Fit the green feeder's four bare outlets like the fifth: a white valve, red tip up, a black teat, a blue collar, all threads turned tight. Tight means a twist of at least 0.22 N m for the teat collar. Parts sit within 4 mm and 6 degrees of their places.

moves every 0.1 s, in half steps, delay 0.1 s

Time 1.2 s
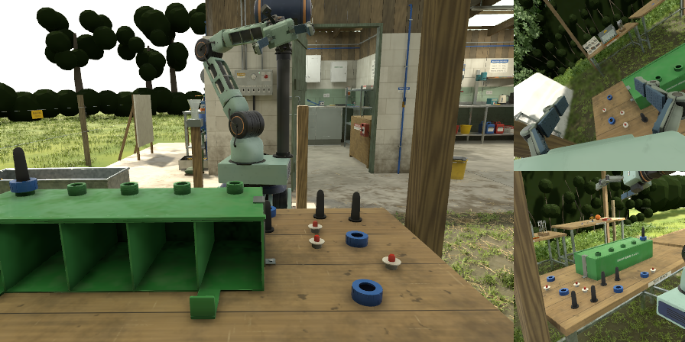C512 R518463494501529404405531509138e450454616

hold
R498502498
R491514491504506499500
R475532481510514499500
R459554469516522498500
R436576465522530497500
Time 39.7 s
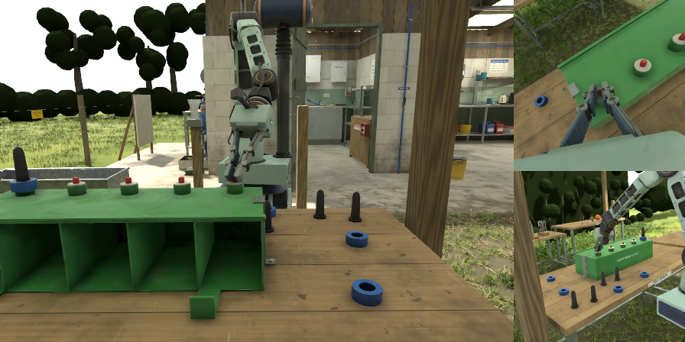C512 R485542430472568432408500538012e490443548

R500508502504500499518
R500498502
R502496502
hold
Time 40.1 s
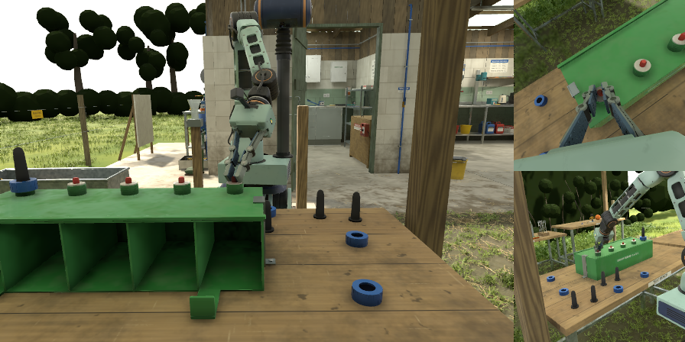C512 R485541431472569433408500538019e489443549

hold
hold
hold
hold
R499494522500502500522
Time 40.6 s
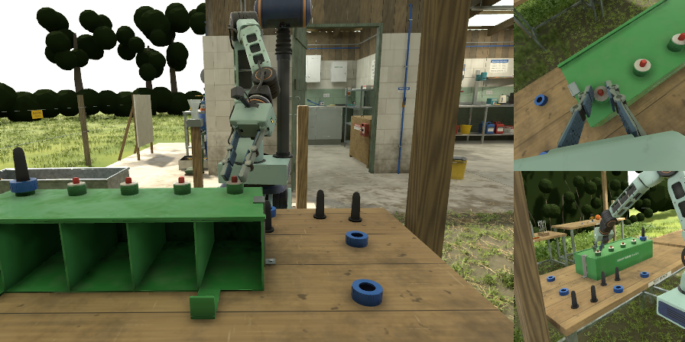C512 R486541431472569434408499538030e489443549

R499488549498508500500
R501490579496518503500
R506500596496528503500
R505520604496534503500
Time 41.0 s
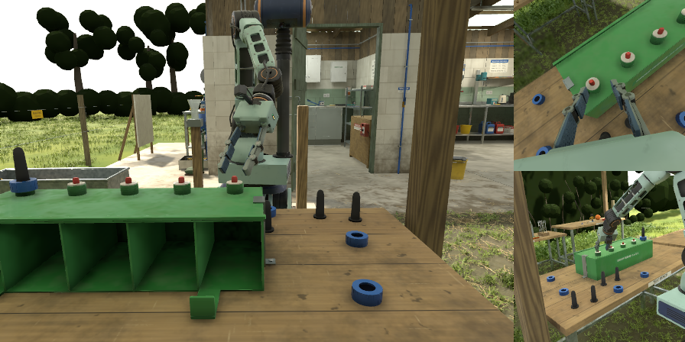C512 R486539443466568435411500546052e491441556

R502542601496536503500
R502568587498538502500
R500580573499536504500
R501570548499526504500
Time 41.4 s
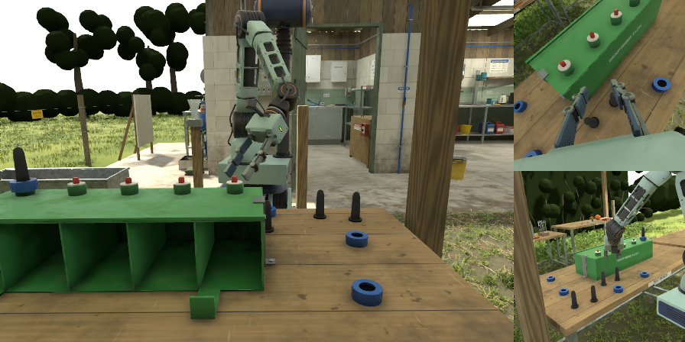C512 R487549463449565444427501568052e494440559

R502550530500518502500
R500526514
hold
hold
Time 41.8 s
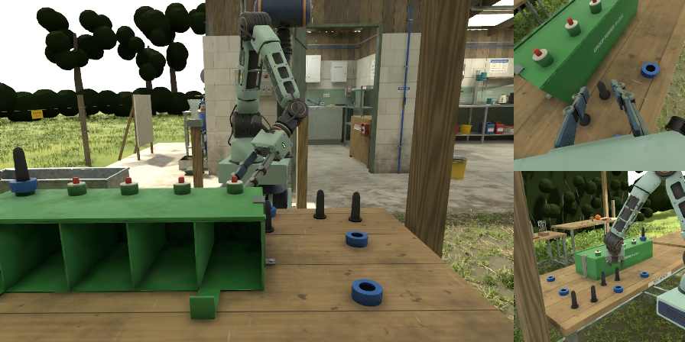C512 R487558468442564449434500575052e498444549

R500500500
R500504498e495502491
R491526491e495512468
R479552483500500500486
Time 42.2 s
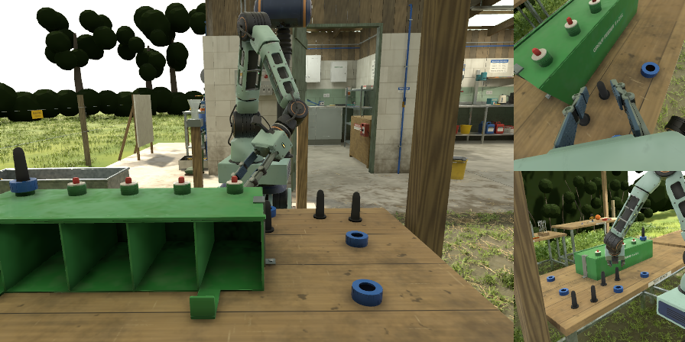C512 R487559468442564449434500575052e497444548

R475566477
R475564477
R479550483
R486536488
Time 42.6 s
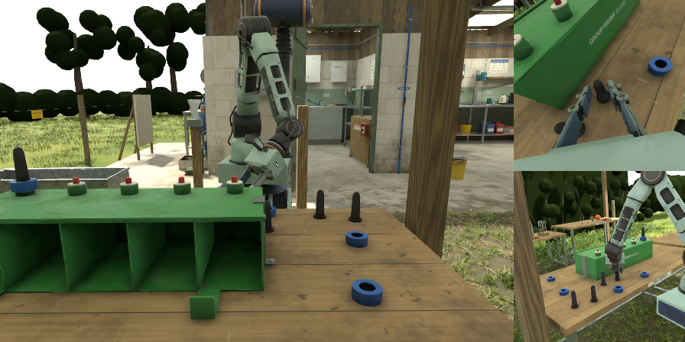C512 R482571464442564450434500575038e498450535

R491522493
hold
R500502500
hold
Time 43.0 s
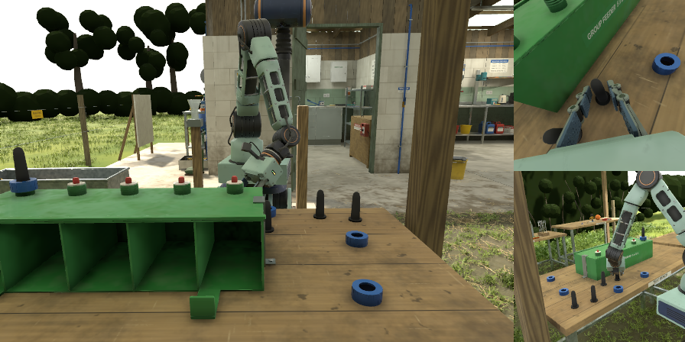C512 R480576462442564449434500575038e498453530

hold
hold
R500500500500500500479
hold
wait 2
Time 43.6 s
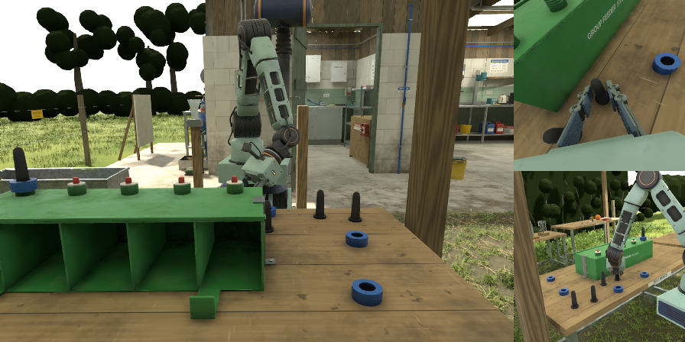C512 R480576462442564449434500575027e498453530

hold
hold
R490490499
R471474496
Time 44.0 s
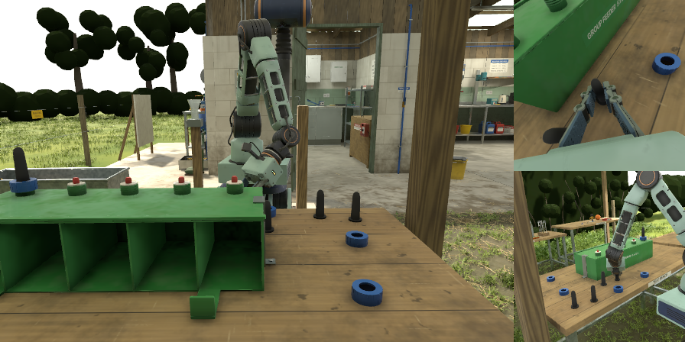C512 R480576462442564449434500575020e498453530

R447452496
R426434492
R414424490500498500500
R405420487
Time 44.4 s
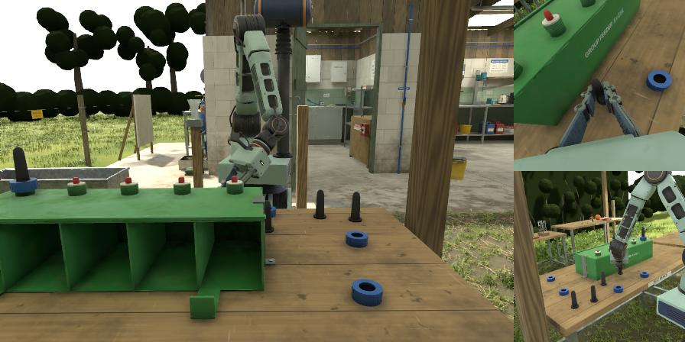C512 R472569461442564449434500575019e493447539

R403422488500498500500
R399422484500496500500
R398424482
R400430478498498502500
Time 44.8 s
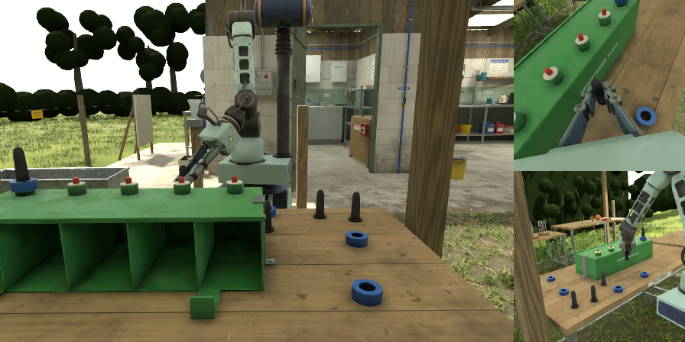C512 R448550458443564448432500574019e487441555

R398434466498496502500
R399442456
R397448446500498500500
R400456438500496502500
